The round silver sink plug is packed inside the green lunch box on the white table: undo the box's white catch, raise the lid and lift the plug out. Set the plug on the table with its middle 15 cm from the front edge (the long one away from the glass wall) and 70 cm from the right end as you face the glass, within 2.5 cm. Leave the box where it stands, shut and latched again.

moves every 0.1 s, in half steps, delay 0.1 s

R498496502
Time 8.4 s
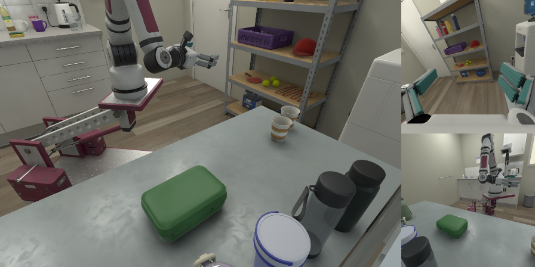C535 R503555470560509579574531440120e435474454

Re491502494
Re479504483
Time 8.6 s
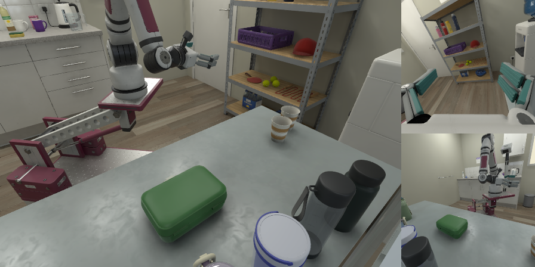C535 R503555471560509579574531440120e434474454

Re472504478
R498496500e468506475
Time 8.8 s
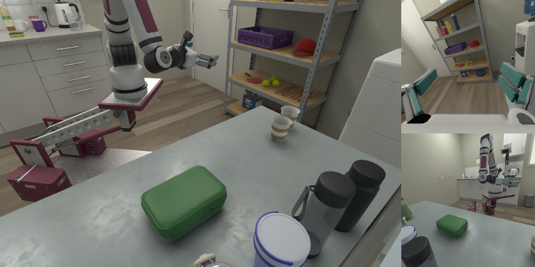C535 R503555471560509579574531440120e433474453

Re466508475
Re464510474
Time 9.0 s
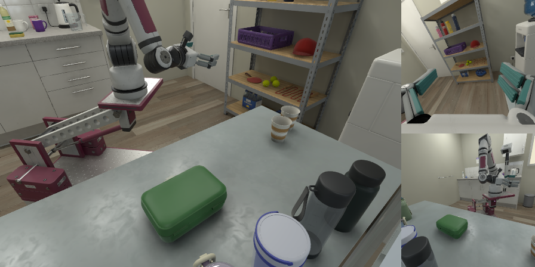C535 R503555470560509579574531440120e427475449

Re464510474
Re463512472
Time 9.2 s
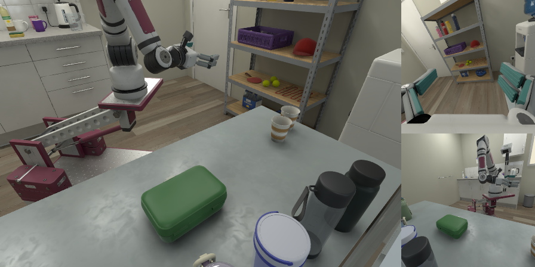C535 R503555470560509579574531440120e424476446

R498496502e461514470
R498494502e459518469
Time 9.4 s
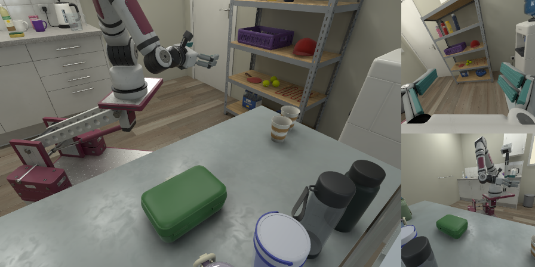C535 R503555470560510579574531440120e419478443

Re457520469
Re456524466
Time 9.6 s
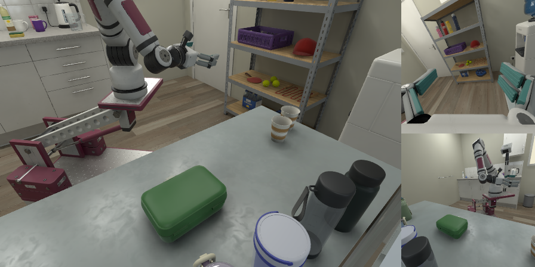C535 R503555470560510579574531440120e415480439

Re456528464
R498496502500500498500e455532462
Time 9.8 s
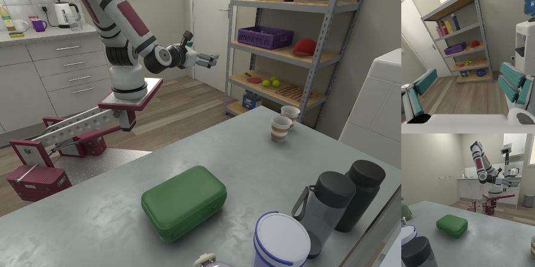C535 R503555470560510579574531440120e412481437

Re453538462
Re453540462
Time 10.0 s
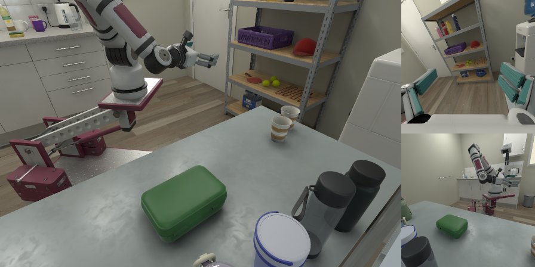C535 R503555471560509579574531440120e405487431

Re455542462
Re455548462
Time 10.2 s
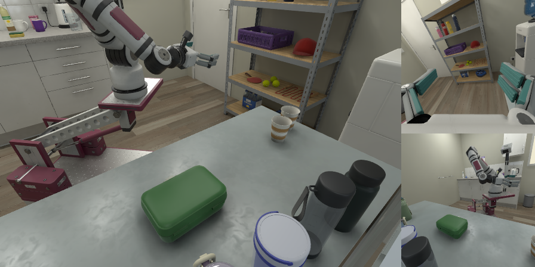C535 R503555471560509579574531440120e400492427

R498496502e457552463
Re459554463
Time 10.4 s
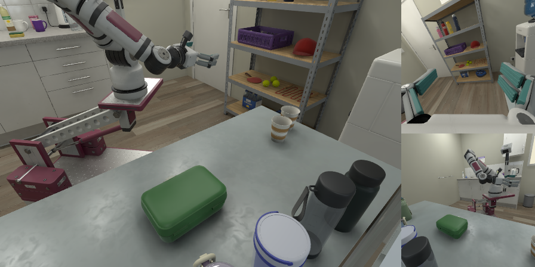C535 R503555471560509579574531440120e395497423

Re462556466
R498496500e466558468
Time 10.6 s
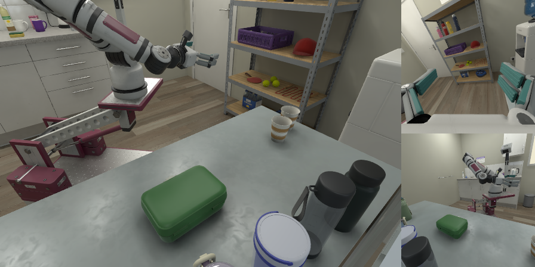C535 R503555471560509579574531440120e393500421

Re469558471
Re475554474
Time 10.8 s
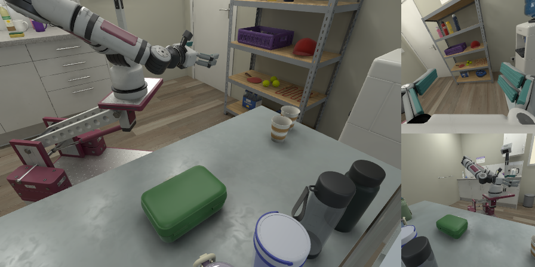C535 R503555470560509579574531440120e387510416

R508498489497508504500e480532488
R522498474496520507500
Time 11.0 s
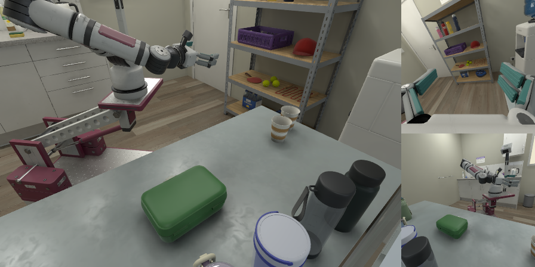C535 R503555470561509579573531440120e386513414

R530498461498530512500
R532500455497534514500
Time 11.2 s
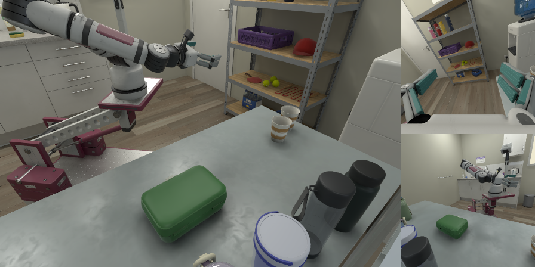C535 R507555465570514570563534430120e384512416

R530502451497536514500
R527502446497536514500
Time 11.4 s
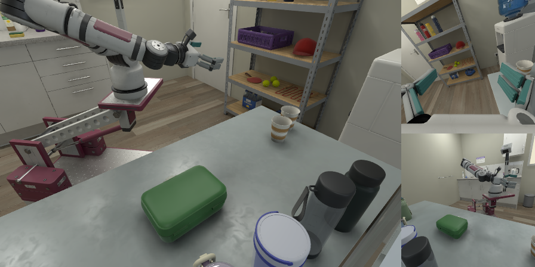C535 R511555460578518560552536422120e382510417

R520500445495536513500
R516500444495536513500
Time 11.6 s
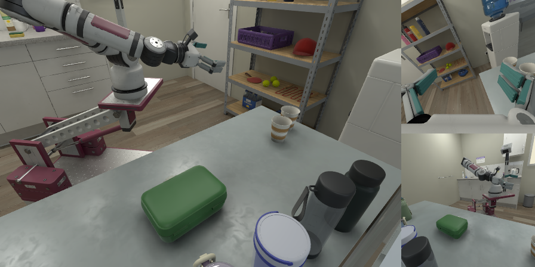C535 R513556453584523549539537416120e381508420

R510500441497536514500
R507500438497536514500
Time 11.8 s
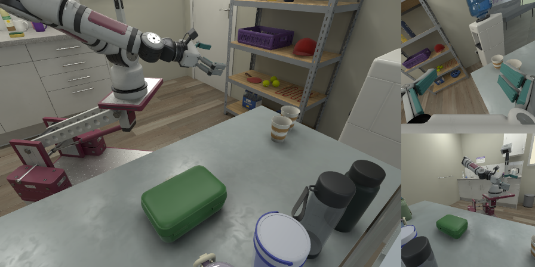C535 R515556446589528537525538411120e379506422

R500500439495536513500
R494500438495536513500
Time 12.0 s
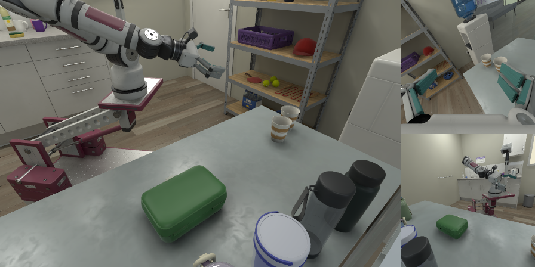C535 R515556439591533524510538408120e377504424

R488500438497536514500
R485500436497536514500
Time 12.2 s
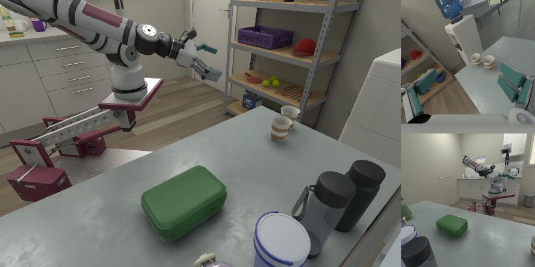C535 R515557434592537515500537407120e376504425

R478500438495536513500
R474500437495536513500
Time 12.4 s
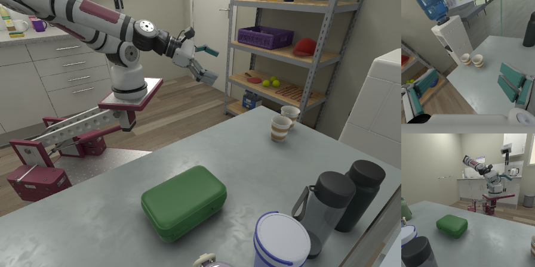C535 R512557425590543498482535408120e373503427

R468500438497536514500
R463500441497536514500
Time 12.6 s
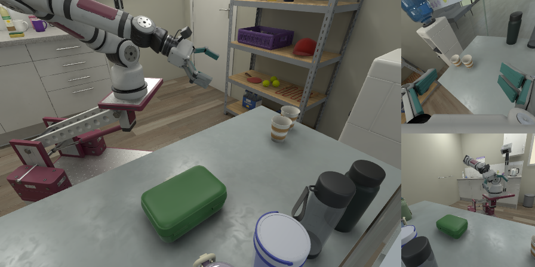C535 R509557418587547486468533411120e372501429

R457500442495536513500
R454500446495536513500
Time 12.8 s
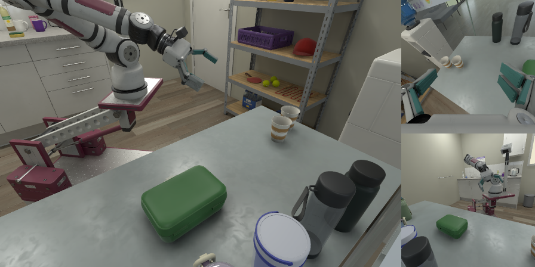C535 R504558412582551474454530416120e371499432

R450500447497536514500
R445500450497536514500
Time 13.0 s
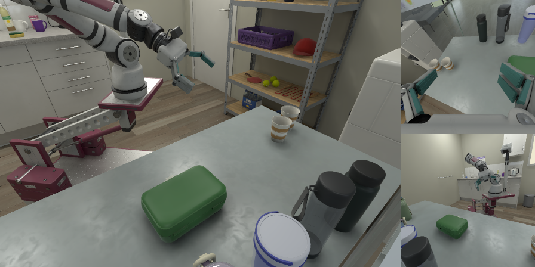C535 R499558406574555462441526423120e370495436

R440498453495534513500
R436500456495536513500
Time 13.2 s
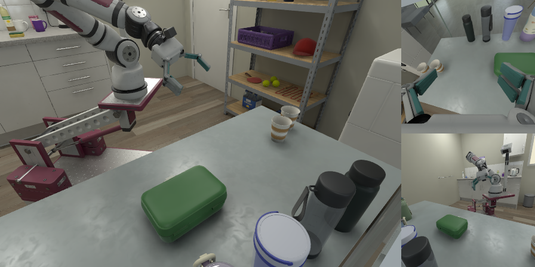C535 R492558400566558452431522431120e370491441

R433500460497536514500
R430498463497536516500
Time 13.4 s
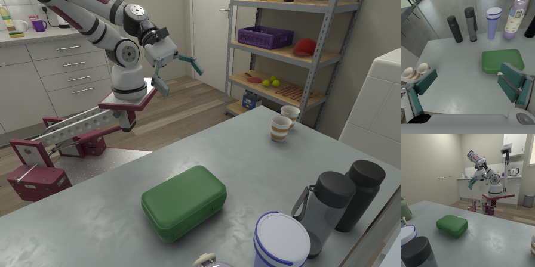C535 R487559397558560445423519439120e370490443

R425498468497536516500
R424500474497536514500
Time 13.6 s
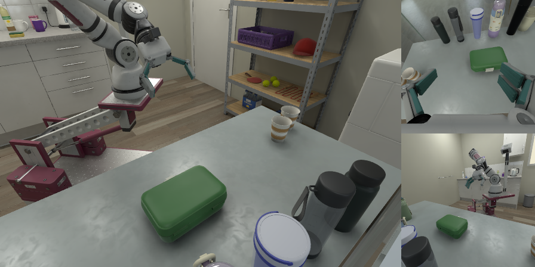C535 R477559392544563436413513453120e372484450

R421500478497536514500
R420500482497534514500
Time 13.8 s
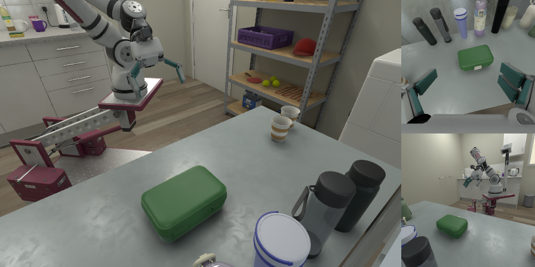C535 R468559389532564430407508465120e373480455

R427498487497532514500
R438498491498526512500
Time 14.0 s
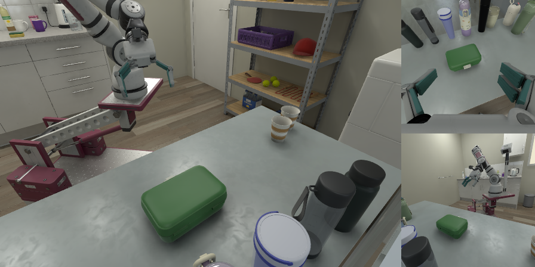C535 R460559387520564426403503476120e375478459

R462498496499516506500
hold
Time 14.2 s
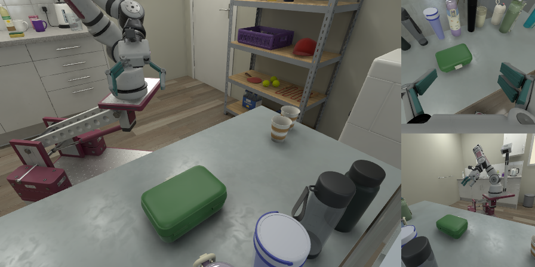C535 R456559387513564425401500483120e376477461

hold
hold
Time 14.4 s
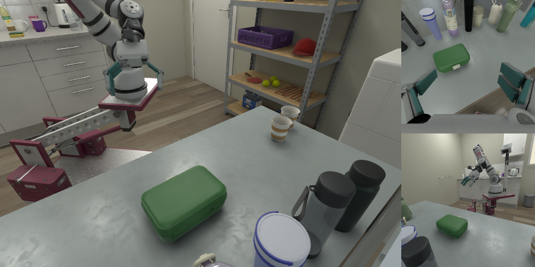C535 R456559387513564425401500483120e376476461

hold
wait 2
R498494500
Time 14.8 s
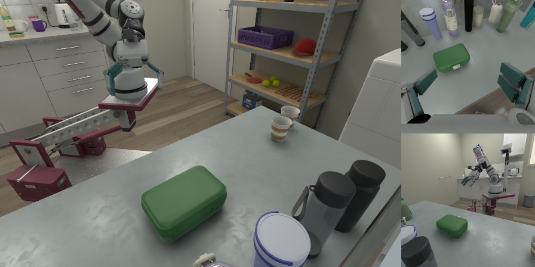C535 R456559387513564425401500483120e376476461

hold
hold
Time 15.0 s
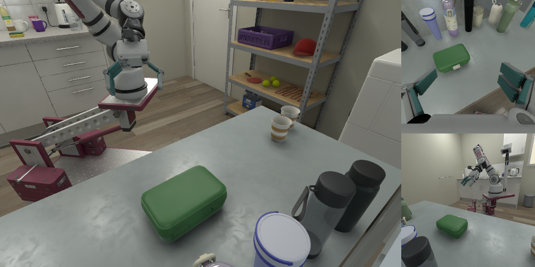C535 R455559387513564425401500483120e376476461

hold
R509506486498494500491
R523518470496486499473
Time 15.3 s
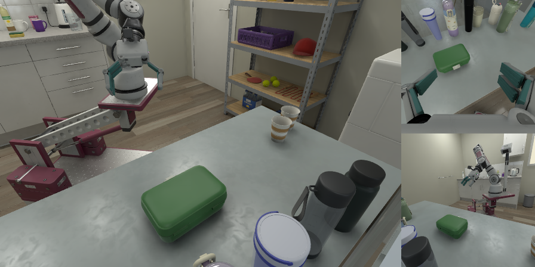C535 R456559387513564425401500483120e376476461

R532540453495476497500
R535560448495470497467e475568403
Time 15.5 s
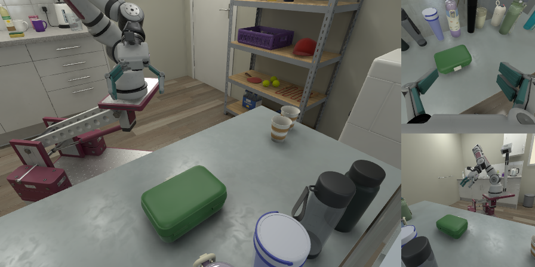C535 R458561383517563425402500478109e377478457

R533574448495468497500e465590393
R530582451495468497478e464604399
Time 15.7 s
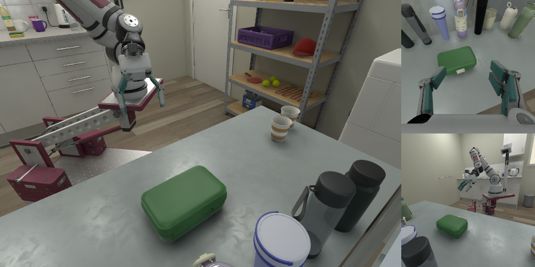C535 R463570375528561426406500465076e373490440

R525586456495470495500
R523590460495472495481
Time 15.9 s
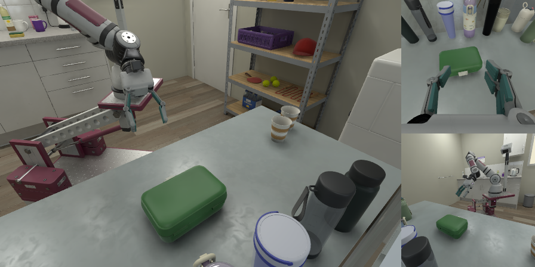C535 R466580370537560429411500454060e369502430

R517590467495474497500
R512590472495474497491
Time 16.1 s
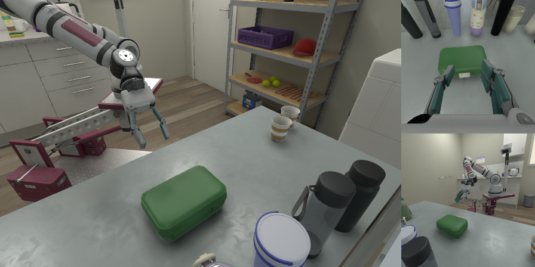C535 R468590365545558432416500445046e366514423

R507574477496478497500
R503550486496486497500
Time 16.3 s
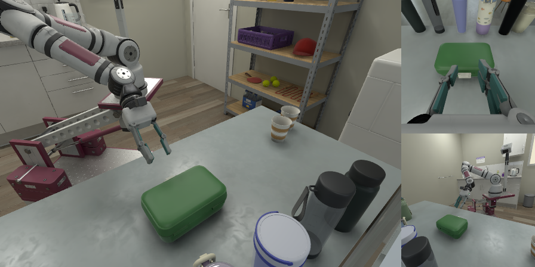C535 R469600362551557435422500438040e363524420

R501524494
R498504500500498500500
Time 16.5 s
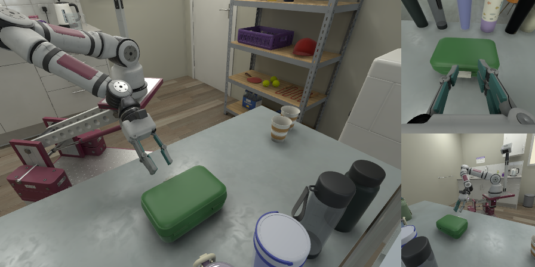C535 R470605361554555437424500435040e362529418

hold
hold
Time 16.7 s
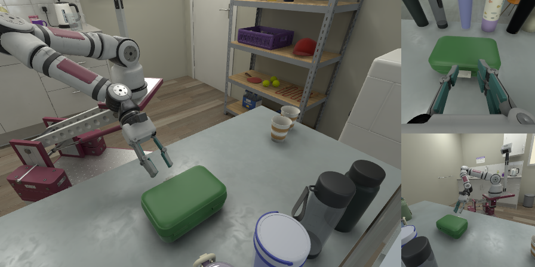C535 R470605361555556437425500434040e362528418

R500498502
hold
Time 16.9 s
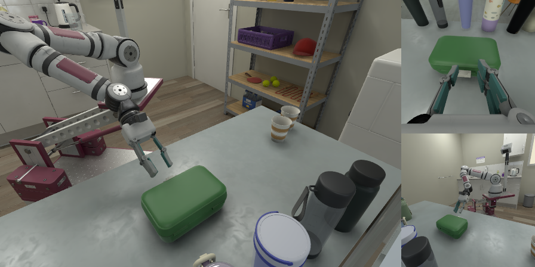C535 R470605361555556437425500434040e362528418

hold
hold
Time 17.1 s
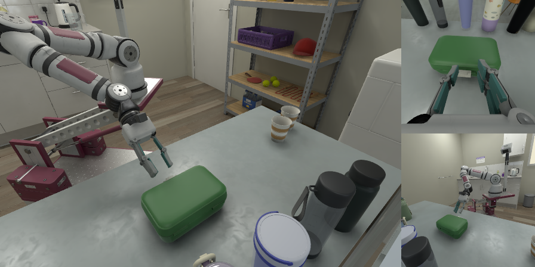C535 R470605361555556437425500434040e362528418

R499506494
R499516485500502498500
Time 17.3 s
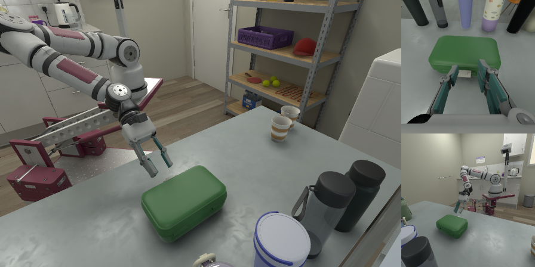C535 R470605361555556437425500434040e362528418

R503522484
R504522489
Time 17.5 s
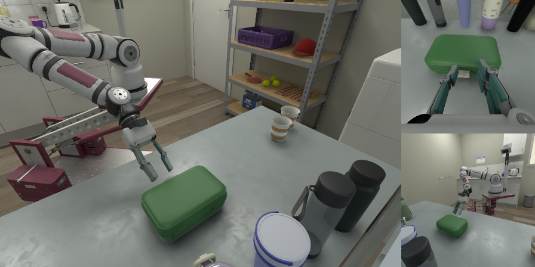C535 R470609358554556437424500435040e362533417

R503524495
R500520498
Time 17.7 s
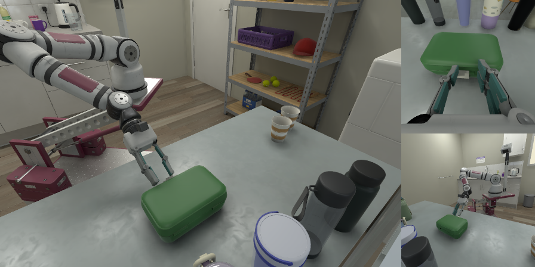C535 R470612357554555437424500435040e363536415

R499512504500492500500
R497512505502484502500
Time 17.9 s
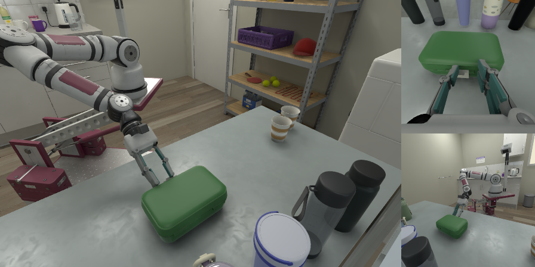C535 R471612357556555438426501433041e362537416

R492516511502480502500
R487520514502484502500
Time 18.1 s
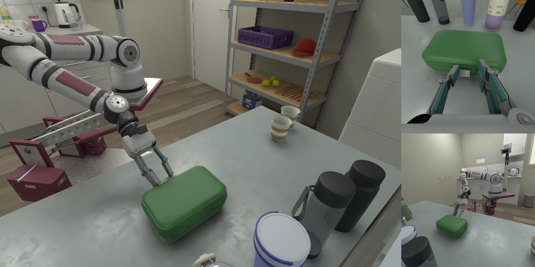C535 R470613359561555443431501428040e360537417

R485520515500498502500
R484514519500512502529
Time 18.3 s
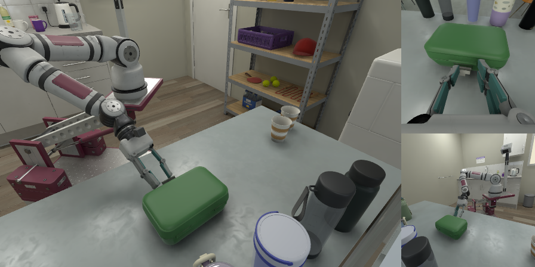C535 R468616360561556444432501426040e358539418

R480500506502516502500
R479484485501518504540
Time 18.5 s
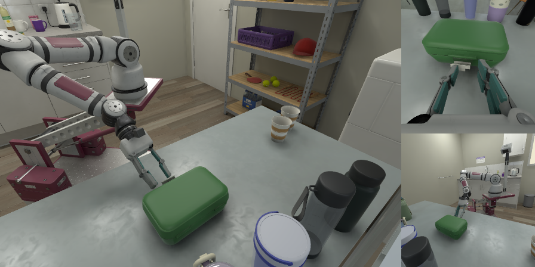C535 R466617361558556441428500431058e357540418

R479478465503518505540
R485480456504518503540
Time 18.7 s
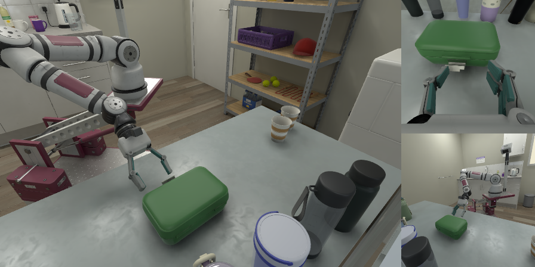C535 R464615357552558437423500436095e359536418

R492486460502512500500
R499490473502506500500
